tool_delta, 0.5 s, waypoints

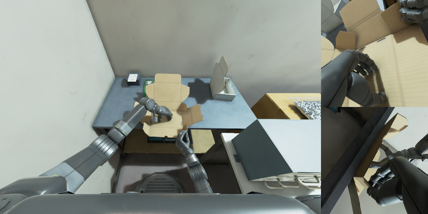R 154 623 307, 36 0 93, -93 -3 36, 0, tips 17 38 124, 22 52 126, 4 50 125, -12 45 120, -28 49 110. L 29 647 421, 0 100 0, -96 0 -29, 52, tips 15 -12 124, 21 -80 125, 4 -80 125, -13 -81 121, -27 -83 109. Base. Head 0 50. Camera 664, 0 77 64, 100 0 0

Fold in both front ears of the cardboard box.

R487511512510529488501t497528486i497484493m500496498r501498499l500501500 L502502506499500500499t500498500i500499500m499499500r500500500l500500499 B500500500
